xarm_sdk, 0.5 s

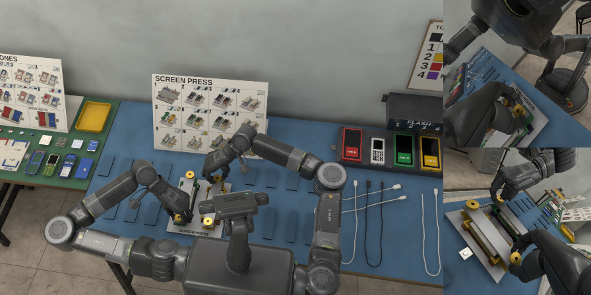R 437 153 69, 0 0 -100, -33 95 0, 21, tips 15 28 124, 25 62 125, 6 65 125, -10 40 60, -21 40 54. L 265 254 71, 0 0 -100, 28 96 0, 21, tips 17 -29 124, 24 -64 125, 5 -66 125, -10 -41 61, -21 -40 55. Base. Camera -490 -128 1635, 55 15 -82, 18 -98 -6
right.set_servo_cartesian([436.7, 153.1, 69.2, 180.0, 0.0, -161.0])
right.set_gripper_position(182)
right.move_thumb(14.8, 27.5, 124.4)
right.move_index(24.9, 61.7, 124.9)
right.move_middle(6.4, 64.5, 124.8)
right.move_ring(-9.8, 40.2, 60.3)
right.move_little(-21.2, 39.8, 54.3)
left.set_servo_cartesian([264.5, 254.1, 70.7, 180.0, 0.0, 164.0])
left.set_gripper_position(187)
left.move_thumb(16.5, -28.9, 124.2)
left.move_index(24.1, -64.0, 125.0)
left.move_middle(5.5, -66.0, 124.8)
left.move_ring(-9.7, -40.7, 61.4)
left.move_little(-20.8, -40.1, 55.4)
base.move(0.0, 0.0, 0.0)

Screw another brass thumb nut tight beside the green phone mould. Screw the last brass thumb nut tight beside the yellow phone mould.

right.set_servo_cartesian([437.3, 154.3, 68.8, 179.9, -0.4, -184.6])
right.set_gripper_position(45)
right.move_thumb(19.7, 58.4, 112.3)
right.move_index(21.4, 47.7, 120.2)
right.move_middle(5.7, 50.3, 119.0)
right.move_ring(-9.8, 41.9, 55.8)
right.move_little(-21.3, 40.9, 51.6)
left.set_servo_cartesian([265.8, 253.8, 70.5, 179.8, 0.2, 140.3])
left.set_gripper_position(34)
left.move_thumb(15.7, -57.9, 113.0)
left.move_index(22.1, -50.9, 120.0)
left.move_middle(5.3, -52.4, 119.6)
left.move_ring(-9.7, -41.6, 57.0)
left.move_little(-21.1, -41.0, 52.3)
base.move(-0.1, -0.1, 0.0)
